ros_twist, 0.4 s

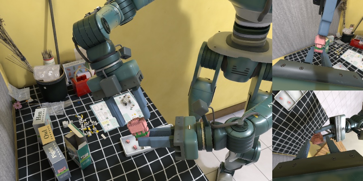R 587 -250 274, 17 51 -85, -28 85 45, 54. L 595 -218 223, 23 -95 -21, -95 -17 -28, 24. Camera 936 -106 665, -72 -28 -64, -37 93 0

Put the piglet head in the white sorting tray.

right_twist: {linear: {x: 0.003, y: 0.007, z: -0.012}, angular: {x: 0.00, y: 0.00, z: 0.00}}
right_gripper: {position: 0.054}
left_twist: {linear: {x: 0.000, y: 0.000, z: 0.000}, angular: {x: 0.00, y: 0.00, z: 0.00}}
left_gripper: {position: 0.000}
